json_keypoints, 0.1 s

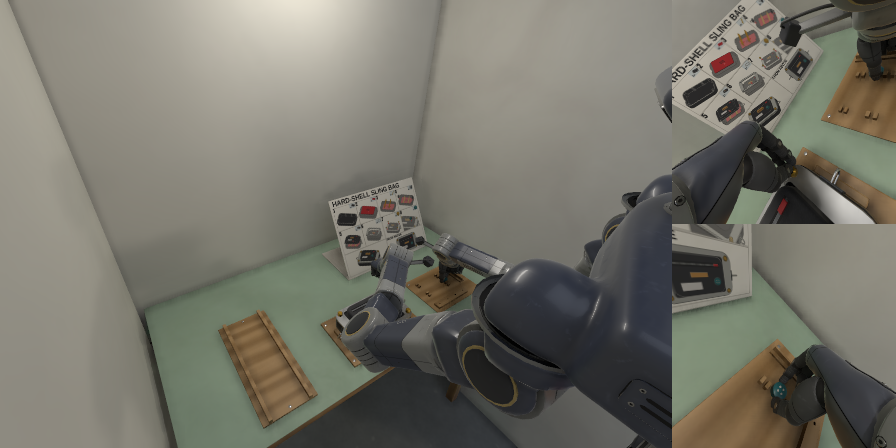R 532 -357 819, 0 -1 -100, 25 -97 1, 12, tips 15 28 124, 15 64 126, 7 46 63, -10 43 56, -22 42 51. L 572 -96 876, 1 -1 -100, -86 51 -1, 0, tips 15 -44 122, 25 -50 125, 6 -50 125, -10 -43 56, -22 -42 51. Base. Camera 4 522 1623, 69 -49 -53, -57 -82 3
{"right": {"points": [531.5, -356.5, 939.0, 527.8, -342.0, 818.9, 535.8, -372.6, 819.1], "thumb": [15.1, 28.2, 124.3], "index": [15.5, 63.9, 125.6], "middle": [6.8, 45.6, 62.7], "ring": [-10.2, 42.8, 55.5], "little": [-22.1, 41.7, 50.9]}, "left": {"points": [570.8, -95.3, 996.3, 563.0, -91.1, 876.2, 580.2, -101.3, 876.4], "thumb": [15.3, -43.6, 122.3], "index": [24.5, -49.7, 125.4], "middle": [6.0, -49.9, 124.7], "ring": [-9.9, -43.2, 56.2], "little": [-21.8, -42.1, 51.3]}, "base": [0.0, 0.0, 0.000]}

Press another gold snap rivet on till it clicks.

{"right": {"points": [532.8, -357.1, 940.3, 530.1, -347.8, 820.3, 535.2, -367.1, 820.3], "thumb": [16.0, 38.9, 121.1], "index": [16.9, 53.8, 123.0], "middle": [6.8, 44.7, 63.4], "ring": [-10.7, 42.3, 55.7], "little": [-21.7, 41.7, 50.8]}, "left": {"points": [570.6, -95.4, 987.1, 562.2, -90.0, 867.1, 579.4, -100.2, 867.1], "thumb": [16.3, -48.6, 120.4], "index": [23.1, -45.9, 124.0], "middle": [5.4, -47.4, 123.7], "ring": [-10.0, -43.4, 56.3], "little": [-21.1, -41.3, 52.0]}}
